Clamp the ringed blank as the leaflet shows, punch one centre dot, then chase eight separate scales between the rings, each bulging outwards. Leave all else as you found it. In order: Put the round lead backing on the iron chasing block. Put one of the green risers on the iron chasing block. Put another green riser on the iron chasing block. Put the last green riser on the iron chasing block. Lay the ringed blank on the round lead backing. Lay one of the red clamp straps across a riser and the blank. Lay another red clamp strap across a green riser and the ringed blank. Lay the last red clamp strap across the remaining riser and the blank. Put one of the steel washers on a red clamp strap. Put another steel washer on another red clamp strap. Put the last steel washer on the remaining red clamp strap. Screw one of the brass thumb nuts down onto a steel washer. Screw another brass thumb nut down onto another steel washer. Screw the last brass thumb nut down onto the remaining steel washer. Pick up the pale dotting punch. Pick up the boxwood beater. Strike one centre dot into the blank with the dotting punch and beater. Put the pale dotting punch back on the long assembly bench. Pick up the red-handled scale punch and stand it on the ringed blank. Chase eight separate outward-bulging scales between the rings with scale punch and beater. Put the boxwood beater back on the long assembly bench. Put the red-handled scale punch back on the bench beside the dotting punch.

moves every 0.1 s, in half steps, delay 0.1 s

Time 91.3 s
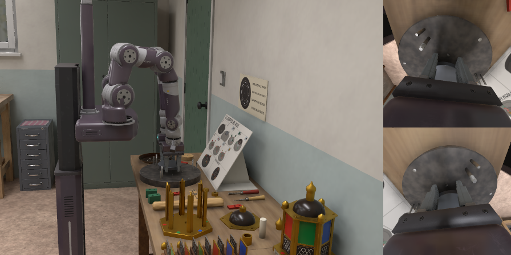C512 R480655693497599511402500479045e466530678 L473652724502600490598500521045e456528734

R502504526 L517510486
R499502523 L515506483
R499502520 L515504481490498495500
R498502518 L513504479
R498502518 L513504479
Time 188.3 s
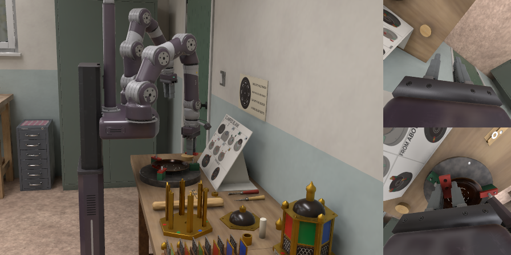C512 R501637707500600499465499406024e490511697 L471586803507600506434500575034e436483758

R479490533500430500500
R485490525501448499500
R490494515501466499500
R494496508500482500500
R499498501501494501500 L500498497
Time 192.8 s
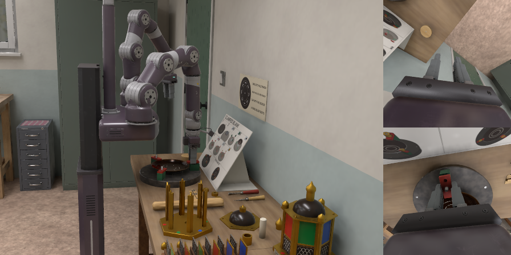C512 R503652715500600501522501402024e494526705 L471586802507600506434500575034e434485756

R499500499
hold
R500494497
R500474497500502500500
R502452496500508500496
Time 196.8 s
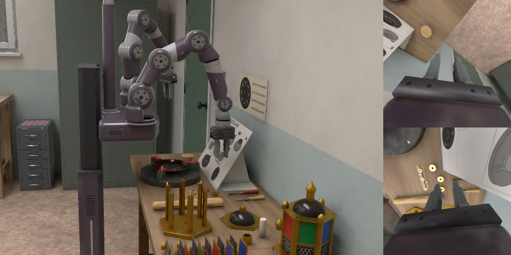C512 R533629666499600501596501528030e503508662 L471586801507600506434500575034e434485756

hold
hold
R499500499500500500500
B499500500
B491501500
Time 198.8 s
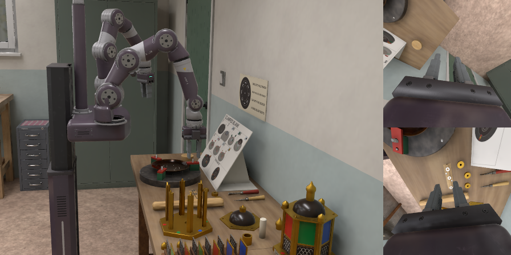C512 R503629661500600500598500520030e473508658 L441586797507600506434500575034e404485752

R501518499
R500536500
R501550501
R501556501
R500548500
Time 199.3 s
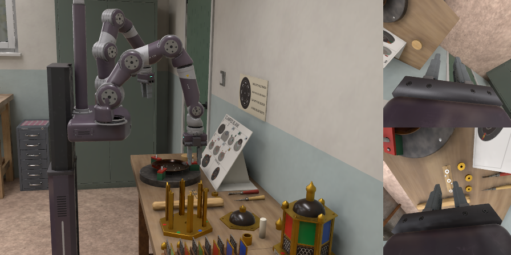C512 R504639661499600500598501520030e480516659 L441586797507600506434500575034e404485752

R500534500
R499516499
R496504498
hold
hold
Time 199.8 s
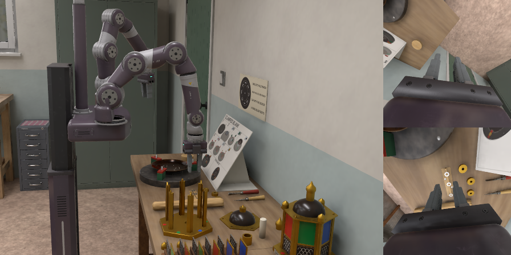C512 R504644661500600500598500520030e482520659 L441586797507600506434500575034e404485752

R499518501
R499540501
R499556501
R496564501
R496562501
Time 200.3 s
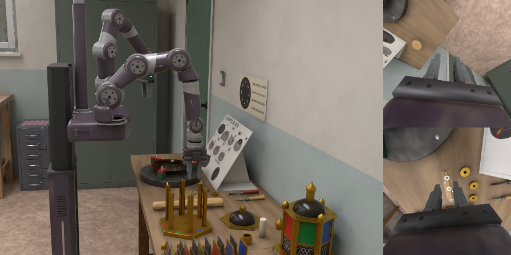C512 R504655662499600500598501520030e487530660 L441586797507600506434500575034e404485752

R497554500
R497542500
R497532500
R497518500
R500504500
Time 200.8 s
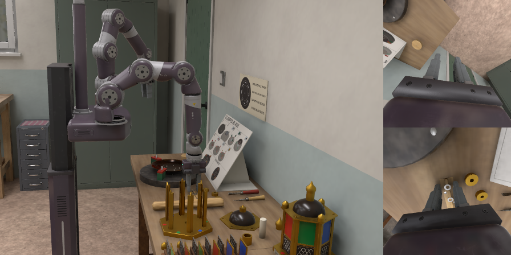C512 R504666662499600500598501520030e491540660 L441586797507600506434500575034e404485752

hold
R499496499501500499470
R499498499
R499498499500500500500
hold
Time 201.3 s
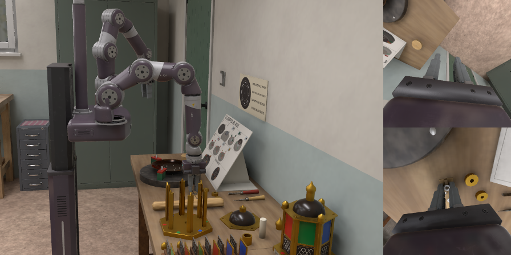C512 R504666662500600500598500520015e491540660 L441586797507600506434500575034e404485752

hold
hold
R497478500
R493456501500498500500
R474444513500492500500
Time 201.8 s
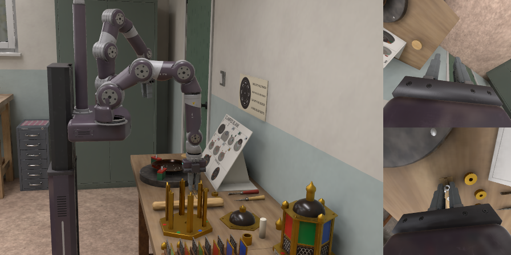C512 R503662662500600500598500521015e489535660 L441586797507600506434500575034e404485752

R453442526500484500500
R435448536500480500500
R427454542500476503500
R422458543500474503500
R422458543500474500500
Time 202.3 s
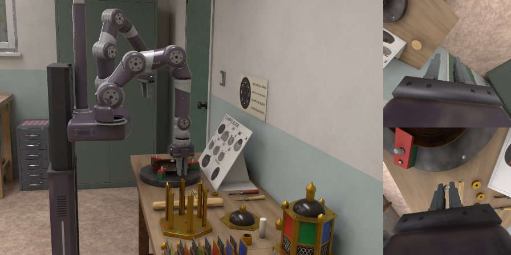C512 R487648671500600500592500539014e479521669 L441586797507600506434500575034e404485752

R425460540500476500500
R433464536500478503500
R447472528500484503500
R466480519501490501500
R483490508501494501500
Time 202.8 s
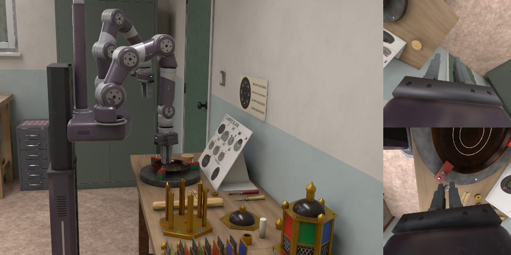C512 R472639680500600500584500554014e467512677 L441586798507600506434500575034e404485752

R493498501
hold
hold
hold
B498503500
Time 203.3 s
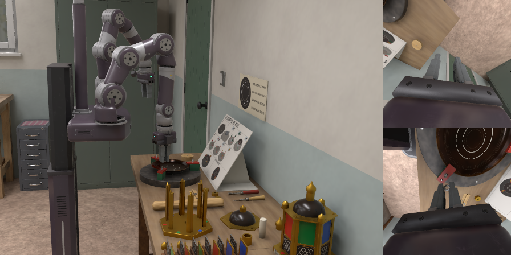C512 R471639680499600500584500555014e467512678 L441586798507600506434500575034e404485752

B497505501
B497505501
hold
hold
hold
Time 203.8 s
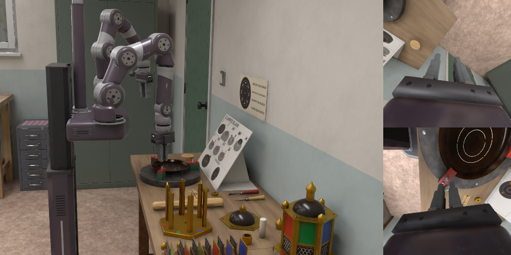C512 R469639682500600500583500555014e466512679 L439586799507600506434500575034e403485753

R500516500
R494528506
R494530506
R497524503
R499518499
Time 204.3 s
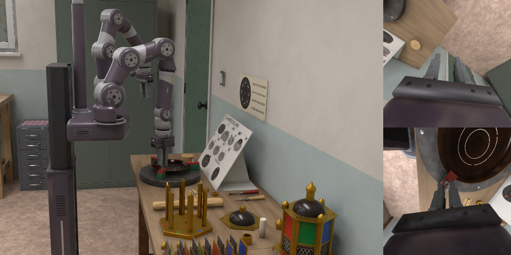C512 R469645683499600500583501555014e469518682 L439586799507600506434500575034e403485753

R500516497
R500514497
R499516499
R499514499
hold
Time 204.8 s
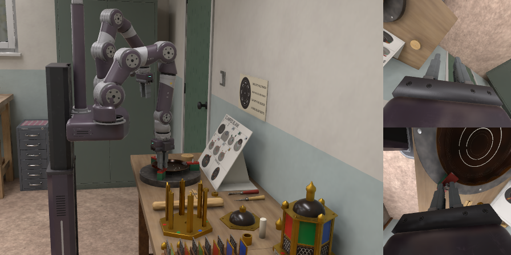C512 R469648683500600500583500555015e470521683 L439586799507600506434500575034e403485753

hold
hold
R502484496
R503462494
R505456490
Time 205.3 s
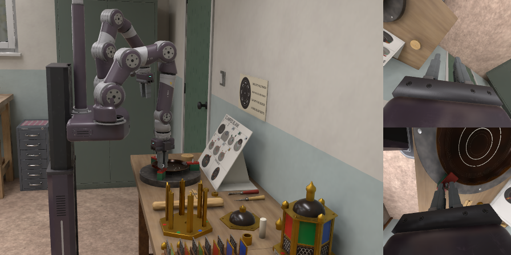C512 R470645683500600500583500555005e468517682 L440586799507600506434500575034e403485753

R506462489
R503478492
hold
hold
hold
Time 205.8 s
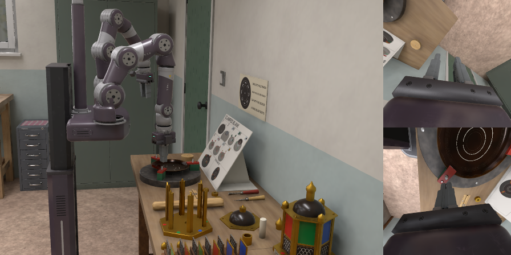C512 R470640681499600500584500555002e466512679 L439586799507600506434500575034e403485753

hold
hold
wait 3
R513508490500486500500
R530516480500468500500
R546524467500452500500
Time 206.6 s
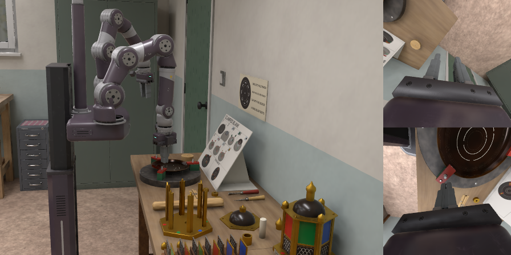C512 R474642679499600500577500564002e469514677 L439586799507600506434500575034e403485753

R558528459499442499500
R565532455499436499500
R566532456499432499500
R569532457499430499500
R568528458499434499500
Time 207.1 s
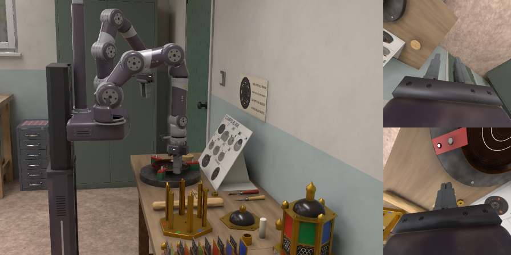C512 R490651668499600500527500596002e482524667 L440586799507600506434500575034e403485753

R550520469499454499500
R530510480499472499500
R522504488499480499500
R517504489499482499500
R517506489500484500500
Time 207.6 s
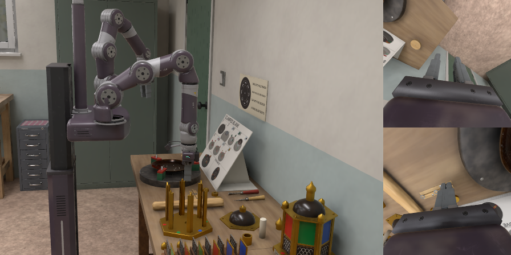C512 R498655663500600499498501600002e489528662 L439586799507600506434500575034e403485753

R519508488500484500500
R522508488500480500500
R524508485501478501500
R519506488501482501500e505510485 Le500500500
R511502495e499506490
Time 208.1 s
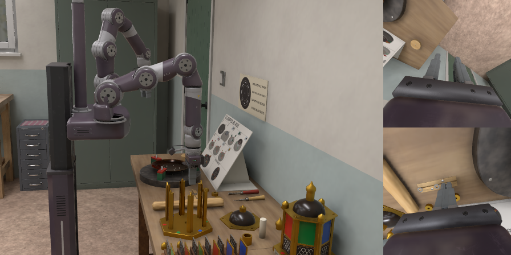C512 R504658659500600499481501598002e492531659 L440586799507600506434500575034e404484754

hold
R500494500501498499500
hold
hold
hold
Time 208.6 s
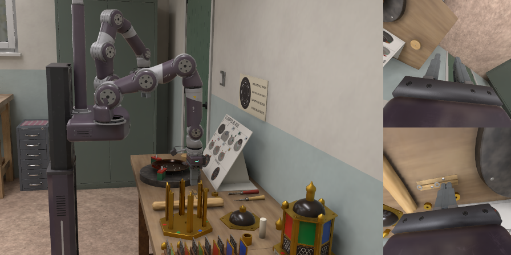C512 R504658659500600500479500598002e492532659 L440586799507600506434500575034e403486753

hold
hold
R499498499
hold
hold
hold
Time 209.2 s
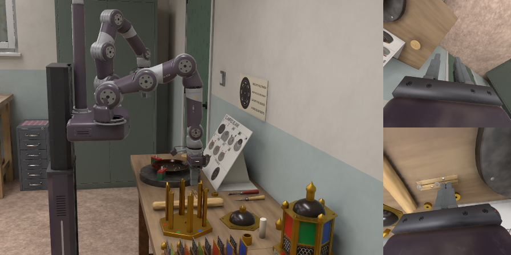C512 R504658659500600500479500598002e492531659 L440586799507600506434500575034e403486753

hold
R497500500496500501500
R497504500489500500500
R500506503485500495500
R501508504483500494500
R501506501482502492500
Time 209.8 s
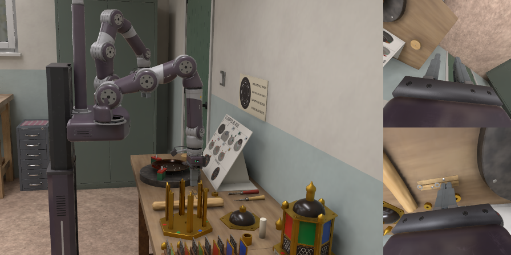C512 R504660660501600490479510597002e492533664 L440586799507600506434500575034e403486753

R501506501483502494500
R501506501485500495500
R501506501483500497500
R501506501485500495500
R499506501487500495500
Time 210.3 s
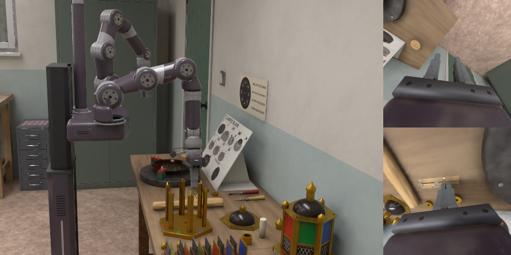C512 R505662660505597475480525595002e491537672 L440586799507600506434500575034e403486753

R500504500492500497500
R499502499
R499502499
R499504499
R499504499
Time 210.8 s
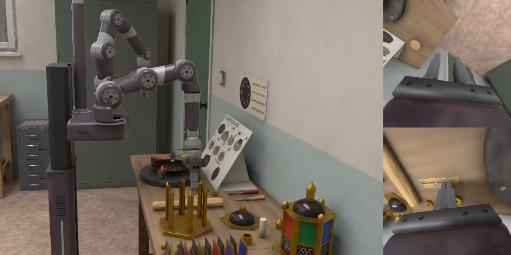C512 R505663660506596471480529594002e491539674 L440586799507600506434500575034e403486753

R499502499
R499502499
R497504497
Re484508498
R500502497
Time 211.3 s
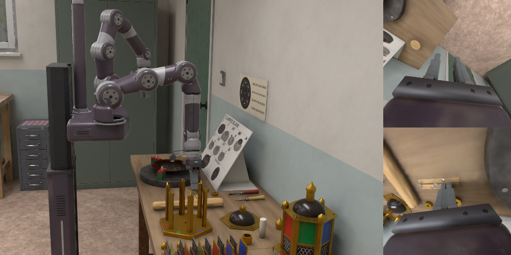C512 R505664660506596471480529594002e492540674 L440586799507600506434500575034e403486753

R500502497
R499504499
R499498499
R497498500
hold
hold
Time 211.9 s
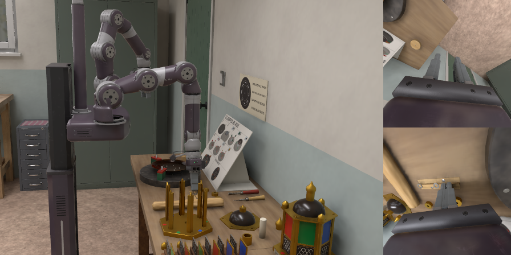C512 R505664660506596471480529594002e492540674 L440586799507600506434500575034e403486753

hold
hold
hold
R500498500500500500512
R500496500
R499494499
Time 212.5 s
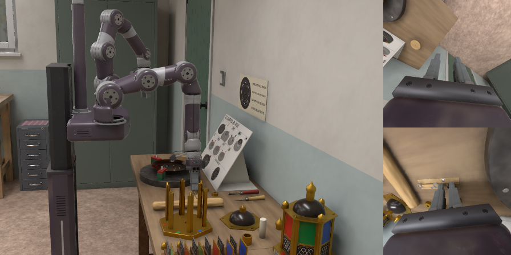C512 R505664660506596471480529594014e492540674 L440586799507600506434500575034e403486753

hold
R499498499500500500503
hold
R499498499500500500504
hold
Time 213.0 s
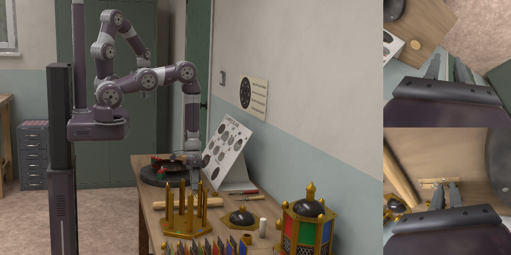C512 R505664660506596471480529593021e492539674 L440586799507600506434500575034e403486753

R497496500500500500503
hold
R499498499500500500504
hold
R500498500500500500504
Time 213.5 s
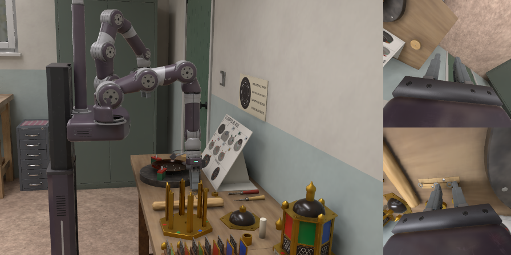C512 R505663660506596471480529593028e492539674 L440586799507600506434500575034e403486753

hold
R499496499500500500504
hold
hold
hold
R497474500501506499500
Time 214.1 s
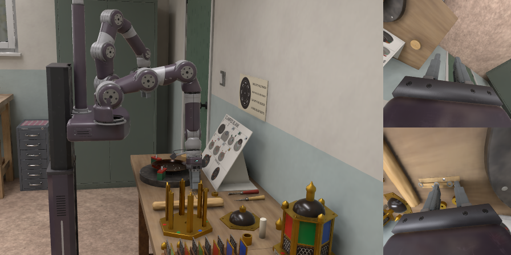C512 R505663660505596471480529593036e492539674 L440586799507600506434500575034e403486753

R497452500503516497495
R496450498506540494500
R493460498512562492500
R493470498514574492500
R496478498514576492500
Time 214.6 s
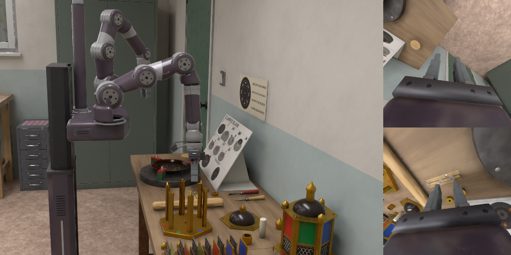C512 R505653660501597476515524596031e488528670 L439586799507600506434500575034e403486753

R496480498514576492500
R494480500514576492500
R496480501514576492500
R496480501514576492500
R497480500514572492500
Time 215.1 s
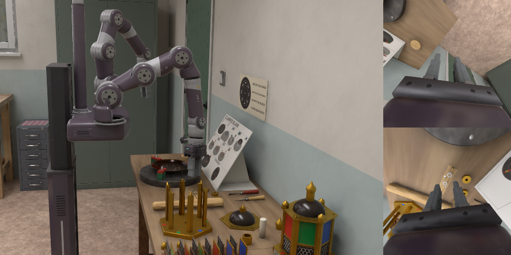C512 R504648661496599490576509564031e487522663 L440586799507600506434500575034e403486753

R497482500513566493500
R497484500510552493500
R497490500507536496500
R500494500503518497500
hold
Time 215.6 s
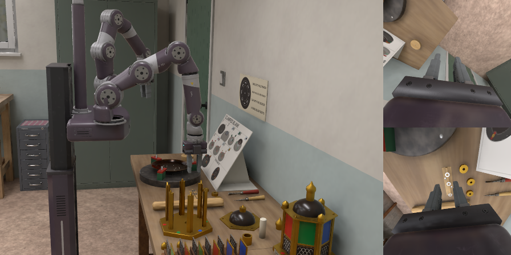C512 R504644661500600500598500521031e485519659 L440586799507600506434500575034e403486753

R497498500
hold
hold
hold
R497518500
R497540500
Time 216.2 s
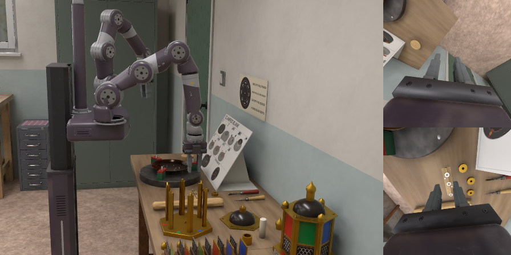C512 R504645661500600500598500521031e486520659 L440586799507600506434500575034e403486753

R497556500
R497566500
R499562499501500499500
R497554500
R497542500
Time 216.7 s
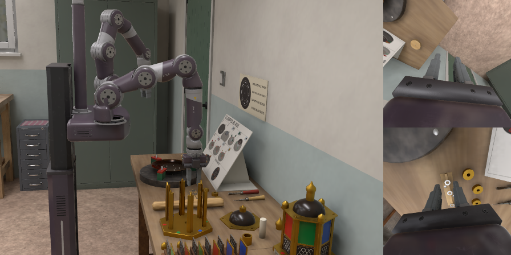C512 R504662661499600500598501521031e493535660 L440586799507600506434500575034e403486753

R497532500
R499516499
hold
hold
R497498500500500500470
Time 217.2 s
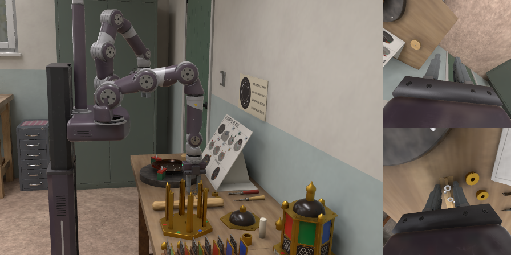C512 R504666661500600500598500521031e494539660 L440586799507600506434500575034e403486753

hold
R500498500
hold
hold
hold
R497476500
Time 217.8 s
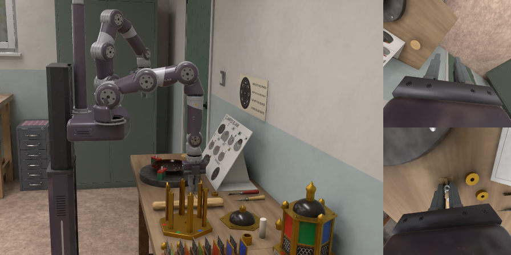C512 R504666661500600500598500521014e494539660 L440586799507600506434500575034e403486753

R493452501500498500500
R473442515500492500500
R450442531500484500500
R434448541500480500500
R427456545501478501500
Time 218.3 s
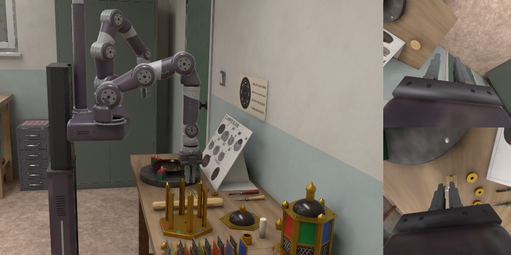C512 R497654665501600500596499528014e487525665 L440586799507600507434500575034e403486753

R421460547500476503500
R420462546500476503500
R421462545500476500500
R427464542501478501500
R441472534501482501500e380478498 Le500502500
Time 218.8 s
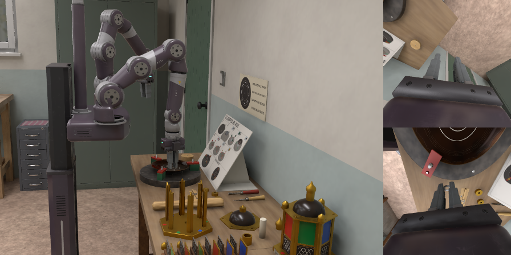C512 R477643678501600499588500548014e476514679 L440586799507600506434500575034e403486753

R458480523501488501500e389488484
R466490510e414498482
Re459502492
R494500500500498500500
hold
